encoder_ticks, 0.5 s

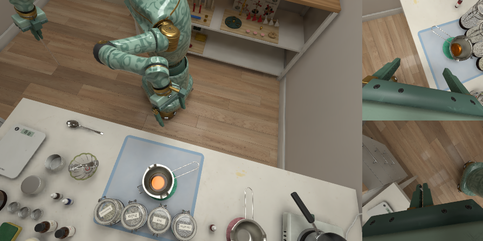R joints 138 -7 -107 39 -112 121 70, 676 -27 234, 16 -15 -98, -92 -37 -9, 5. L joints 119 0 65 114 47 102 -46, 323 604 219, -10 42 -90, 97 25 1, 110. Torso joints 123. Base. Camera 529 909 913, -29 -34 -89, -86 50 9
3615,1969,831,2494,771,3427,2841,5,3404,2051,2786,3350,2577,3204,1527,110,123,0,0,2048

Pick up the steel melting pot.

3615,1968,830,2494,771,3428,2841,0,3409,2075,2842,3394,2801,3108,1276,110,123,0,0,2048
